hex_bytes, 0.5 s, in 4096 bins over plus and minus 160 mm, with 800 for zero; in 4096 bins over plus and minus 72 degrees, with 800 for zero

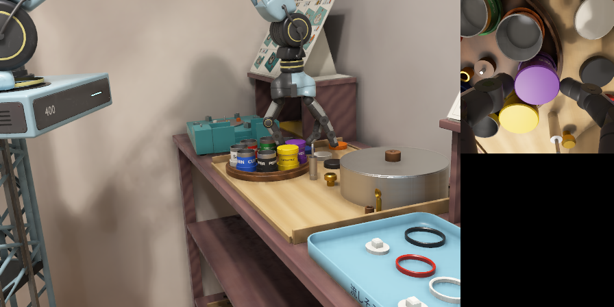R 147 317 1273, 1 100 0, 100 -1 -8, 52, tips 0 -39 175, 30 95 176, 0 36 176, -30 95 176. Camera 402, -2 26 97, 100 7 0

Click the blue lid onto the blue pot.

9B287665D80E8947C0A208007EB7FF8008B479980081C8068008B4799
